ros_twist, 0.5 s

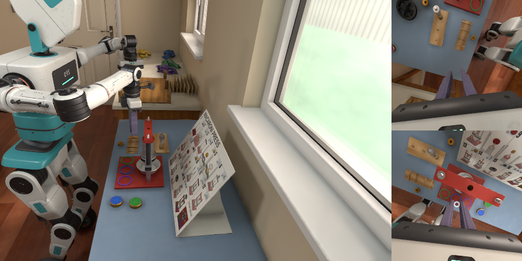R 436 -74 227, 0 1 -100, 42 -91 -1, 18. L 339 310 268, 0 0 -100, -82 -58 0, 28. Base. Camera 671 -1016 786, 3 87 -49, 100 1 9

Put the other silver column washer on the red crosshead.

right_twist: {linear: {x: 0.117, y: -0.138, z: 0.106}, angular: {x: 0.00, y: 0.00, z: 0.00}}
right_gripper: {position: 0.000}
left_twist: {linear: {x: 0.000, y: 0.000, z: 0.000}, angular: {x: 0.00, y: 0.00, z: 0.00}}
left_gripper: {position: 0.028}
cmd_vel: {linear: {x: 0.000, y: 0.000}, angular: {z: 0.000}}
